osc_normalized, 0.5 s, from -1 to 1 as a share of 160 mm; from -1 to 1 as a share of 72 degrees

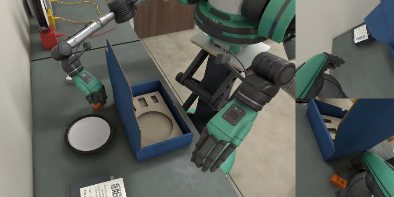R 566 -146 40, 0 1 -100, -32 95 1, 22, tips 15 20 124, 15 72 126, 6 43 75, -10 41 66, -22 39 59. L 493 311 203, 0 0 -100, -100 0 0, 96, tips 15 12 123, 21 -106 124, 4 -106 125, -12 -107 122, -28 -104 102. Base. Camera 814 445 687, -45 -53 -72, -77 64 1

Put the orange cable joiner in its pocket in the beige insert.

[0.000, 0.001, -0.083, 0.000, 0.000, -0.003, 1.00, 0.001, 0.044, -0.002, 0.003, -0.062, -0.003, 0.000, 0.000, 0.000, 0.000, 0.000, 0.000, 0.000, 0.000, 0.000, 0.000, 0.000, 0.000, 0.000, 0.000, 0.000, -1.00, 0.000, 0.000, 0.000, 0.000, 0.000, 0.000, 0.000, 0.000, 0.000, 0.000, 0.000, 0.000, 0.000, 0.000, 0.000, 0.000, 0.000, 0.000]
